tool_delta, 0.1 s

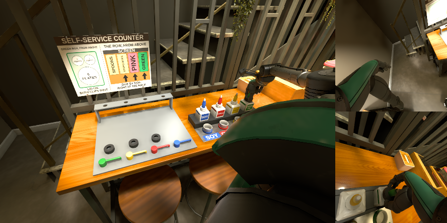R 455 411 695, 1 100 -1, 33 0 94, 36, tips 14 20 124, 24 70 125, 6 71 125, -10 40 65, -21 39 59. L -492 -13 -126, 0 100 0, 71 0 -71, 96, tips 15 12 123, 21 -106 124, 4 -106 125, -13 -107 122, -28 -104 102. Base. Head -45 36. Camera 524, 0 59 81, 100 -1 0

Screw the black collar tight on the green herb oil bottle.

R500501499499500540485t502514498i499494499m500494499r500499499l501500498 L500499500 B500500500
